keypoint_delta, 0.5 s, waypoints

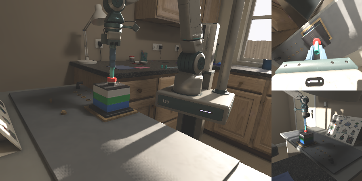R -89 82 690, 0 100 0, 20 0 -98, 17. Camera 295, 2 26 97, 100 -7 0

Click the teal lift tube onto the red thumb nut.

R500500500497500515503500485
